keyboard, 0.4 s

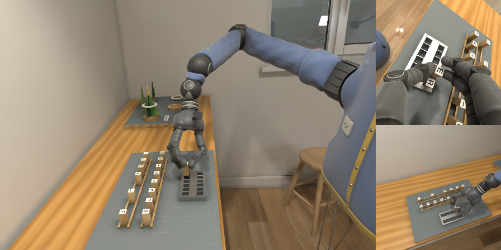R -32 445 792, -10 74 -66, -90 -34 -25, 10, tips 0 -17 176, 15 14 177, -15 18 178. Base. Camera 543, -2 37 93, 100 6 0

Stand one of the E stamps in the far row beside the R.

> f2 x4 B 0 0 -0.1
